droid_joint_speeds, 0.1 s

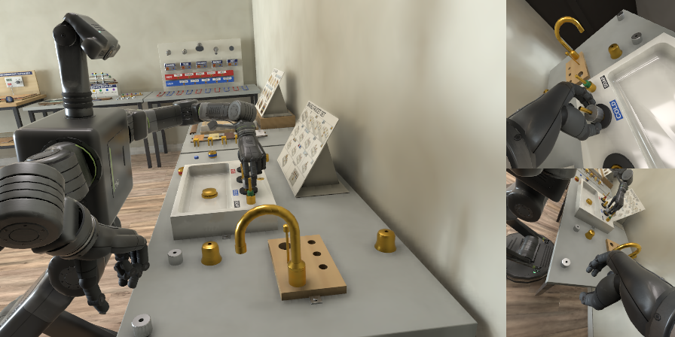R joints 103 125 -78 124 131 -91 -62, 177 -423 178, 1 1 -100, 39 92 1, 42, tips 15 18 124, 24 76 125, 6 76 125, -10 40 66, -22 39 60. L joints 90 57 -81 111 108 -64 -34, 423 156 112, 0 1 -100, -12 99 1, 37, tips 15 -21 125, 24 -73 125, 6 -73 125, -9 -40 63, -21 -39 57. Torso joints 240. Base. Camera 361 -895 519, 7 94 -33, 99 -10 -6

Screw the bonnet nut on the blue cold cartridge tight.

[0.00, 0.00, 0.00, 0.00, 0.00, 0.00, 0.00, 0.56, 0.000, 0.000, 0.000, 0.000, 0.000, 0.000, 0.000, 0.000, 0.000, 0.000, 0.000, 0.000, 0.000, 0.000, 0.000, 0.07, 0.17, -0.09, 0.45, -0.89, 0.25, 1.59, 0.82, 0.000, 0.000, 0.000, 0.000, 0.000, 0.000, 0.000, 0.000, 0.000, 0.000, 0.000, 0.000, 0.000, 0.000, 0.000, 0.000, 0.000, 0.000, 0.00]
